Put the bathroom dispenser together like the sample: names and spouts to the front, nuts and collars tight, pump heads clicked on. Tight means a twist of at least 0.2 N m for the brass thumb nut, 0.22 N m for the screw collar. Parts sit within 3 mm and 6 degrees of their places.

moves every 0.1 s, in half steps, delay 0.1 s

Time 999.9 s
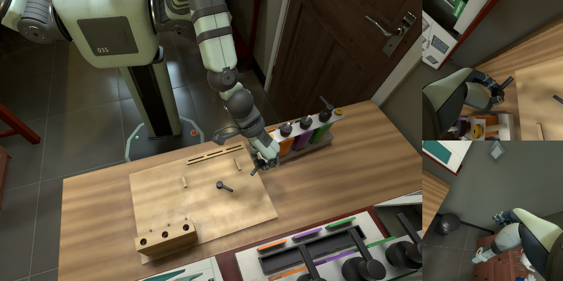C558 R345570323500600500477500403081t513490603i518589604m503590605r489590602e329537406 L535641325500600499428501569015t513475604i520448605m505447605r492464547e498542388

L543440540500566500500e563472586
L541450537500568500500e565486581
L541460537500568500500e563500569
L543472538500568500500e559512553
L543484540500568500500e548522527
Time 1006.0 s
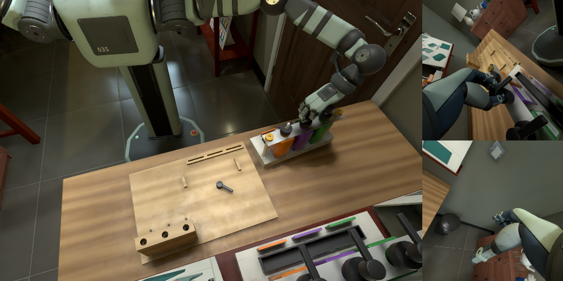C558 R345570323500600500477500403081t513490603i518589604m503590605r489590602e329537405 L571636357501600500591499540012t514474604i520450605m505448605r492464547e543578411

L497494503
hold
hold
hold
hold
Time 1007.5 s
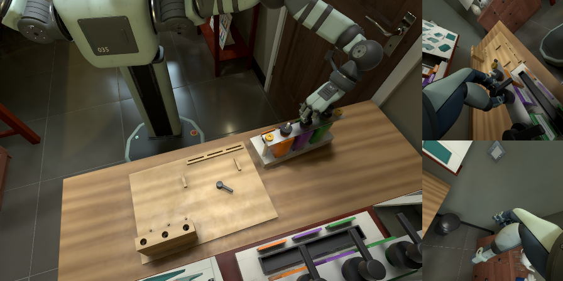C558 R345570322500600500477500403081t513490603i518589604m503590605r489590602e329537406 L571636357501600500585499553017t513476604i521448605m505445605r492464547e542574413

Lt500507500i500491500m500493500r500501502
Lt500507500i499491500m500493500r500501504
Lt499505500r500501504
Lm501499500r500501505
Lr500501504
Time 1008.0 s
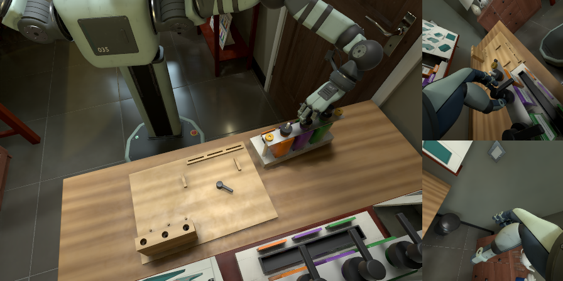C558 R345570322500600500477500403081t513490603i518589604m503590605r489590602e329537406 L571636357501600500585499553032t513483604i520439605m505438605r492466552e542574413

Lr500501503
Lr500500502
hold
hold
L497478503
L495458502498496499500t500502500i500498500m500498500
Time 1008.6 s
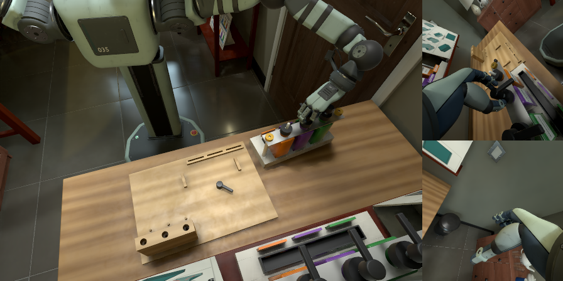C558 R345570322500600500477500403081t513490603i518589604m503590605r489590602e329537406 L571636358501600500585499553032t513483604i520438605m506439605r492466555e542574413

L483450494498482499500t500503500i500497500m500497500
L469456486500464500500e470426512
L458476482500446500500
L452496479500436500500
L451508477500432500500
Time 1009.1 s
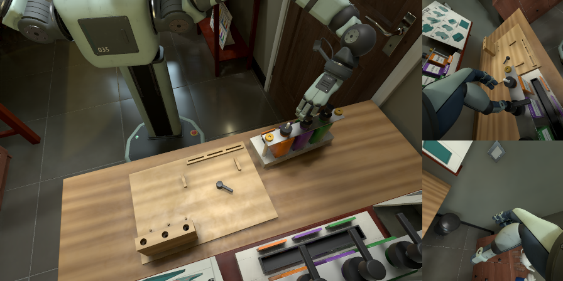C558 R345570323500600500477500403081t513490603i518589604m503590605r489590602e329537406 L565627354501600500566499575038t513486604i520436605m506436605r492466555e536559416

L454510476498432499500e430430469
L453510478498432499500e419440448
L451510477498432499500e415450444
L450510474498432499500e417458455
L452508475500432500500e421464465
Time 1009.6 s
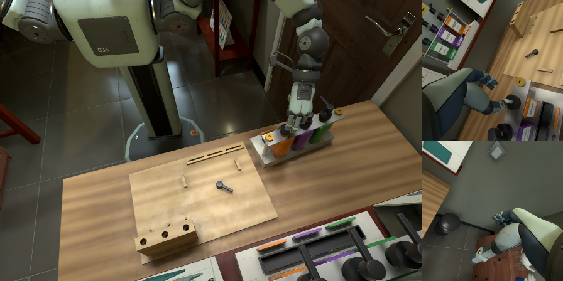C558 R345570322500600500477500403081t513490603i518589604m503590605r489590602e329537406 L552630348500600500510500600038t513486604i520436605m506436605r492466555e517542407

L451510477500432500500
L453510478498432499500
L451512477498432499500
L452514475500432500500
L452522475500432500500
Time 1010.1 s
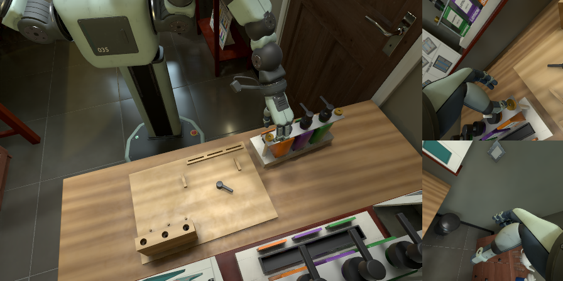C558 R345570323500600500477500403081t513490603i518589604m503590605r489590602e329537406 L540633341500600499450501587038t513486604i520436605m506436605r492466555e496535397

L452528475500432500500
L454536476500432500500
L454538476500430500500e431542446
L454538476498430499500e444546451
L453538478498430499500
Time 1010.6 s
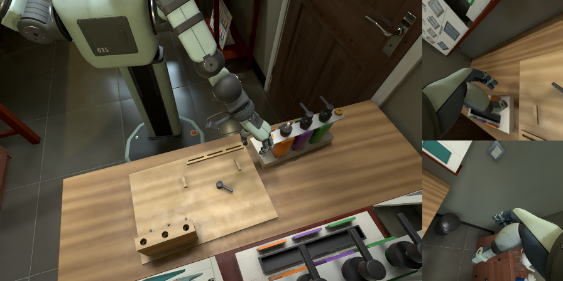C558 R345570322500600500477500403081t513490603i518589604m503590605r489590602e329537406 L526643333500600500407500537038t513486604i520436605m506436605r492466555e471544381

L453540478500432500500
L455538476500432500500
L455538476498432499500
L454540476498432499500
L454540476500432500500
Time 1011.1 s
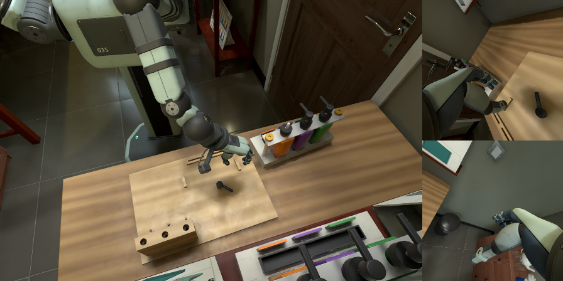C558 R345570322500600500477500403081t513490603i518589604m503590605r489590602e329537406 L515652327500600499402500482038t513486604i520436605m506436605r492466555e465555372

L455540476500432500500
L459546480499438502500
L463552484499446502500
L479548492500466500500
L493542497
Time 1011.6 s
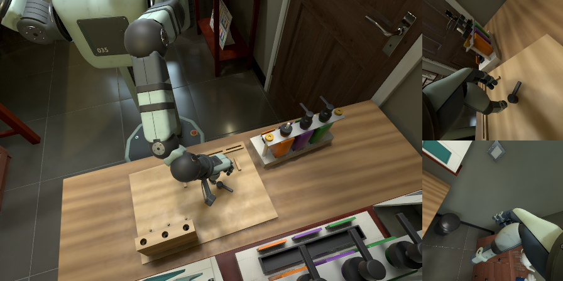C558 R345570322500600500477500403081t513490603i518589604m503590605r489590602e329537406 L504665321500600499427500432038t513486604i520436605m506436605r492466555e467576361

L499526502
L501512503499500502500
hold
hold
hold
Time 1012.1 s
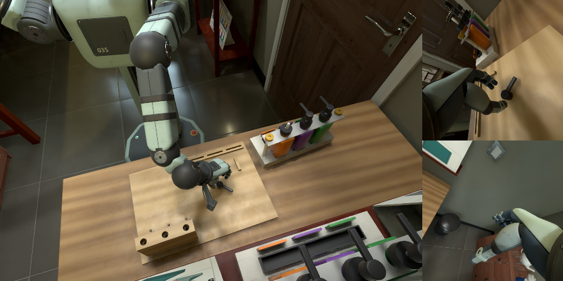C558 R345570323500600500477500403081t513490603i518589604m503590605r489590602e329537406 L504669321500600499427499431038t513486604i520436605m506436605r492466555e468580360

L501500503
L501502503t500498500i500501500m500502500
L502512501500498500500t500497500m500501500
L503524499t500493499i500503500m500503499r500500499
L502532501500498500500t500498500m500503500r500500501
L501530503t500496500i500505500m500506500r500500501
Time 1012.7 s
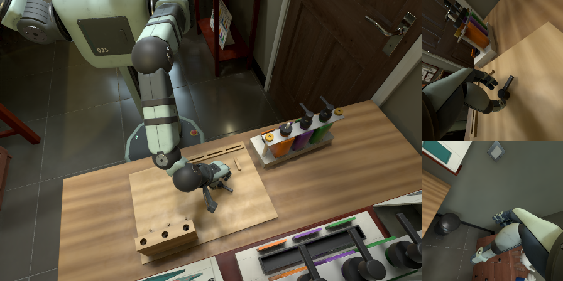C558 R345570323500600500477500403081t513490603i518589604m503590605r489590602e329537406 L504673321500600500428500431031t513482604i520437605m506438605r492466555e468582360

L501522503t500494500i500508500m500508500
L499514502t500491500i500510500m500505500
Lt500497500i500505500m500505500
Li500504500m500504500r500500499
Lt500498499i500502499m500502499
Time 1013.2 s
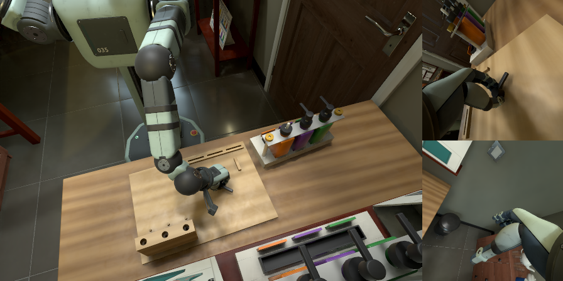C558 R345570323500600500477500403081t513490603i518589604m503590605r489590602e329537406 L504677321500600499428499430018t513477604i520446606m506446605r492466556e468587359

L501500503t501491497i499504498m499503498r500500497
Li499503499
Lt501491498i499504499m500503499r500500497
Lm500504499
Lr500500498
Lt500491498i499505499r500500498
